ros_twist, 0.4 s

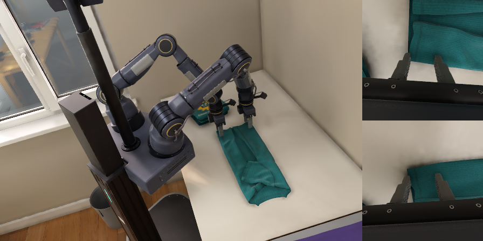R 513 -221 34, 0 0 -100, -55 -84 0, 45. L 387 -138 34, 0 1 -100, -54 -84 -1, 43. Base. Camera -436 -996 1048, 46 65 -60, 70 -68 -20

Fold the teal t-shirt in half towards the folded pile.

right_twist: {linear: {x: -0.002, y: -0.002, z: -0.039}, angular: {x: 0.00, y: 0.00, z: 0.00}}
right_gripper: {position: 0.045}
left_twist: {linear: {x: -0.001, y: 0.001, z: -0.039}, angular: {x: -0.02, y: 0.01, z: -0.02}}
left_gripper: {position: 0.043}
cmd_vel: {linear: {x: 0.000, y: 0.000}, angular: {z: 0.000}}
